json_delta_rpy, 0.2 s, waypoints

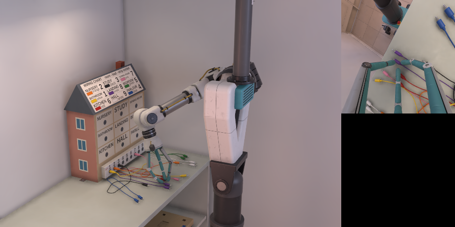R 392 -298 29, -34 1 -94, 94 -4 -34, 20, tips 0 -16 200, 14 8 200, -14 8 200. Base. Camera -472 1439 1011, 41 -85 -33, -90 -43 -1

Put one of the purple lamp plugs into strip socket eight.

{"arm": {"position": {"x": -4.8, "y": -0.5, "z": -13.3}, "rotation": {"roll": 0.0, "pitch": -0.1, "yaw": 0.0}, "thumb": {"thumb_x": 0.0, "thumb_y": -0.3, "thumb_z": 0.2}, "index": {"index_x": -0.3, "index_y": -0.1, "index_z": -0.1}, "middle": {"middle_x": 0.3, "middle_y": -0.1, "middle_z": -0.1}}, "base": {"forward": -0.1, "left": -0.1, "turn_left": 0.0}}
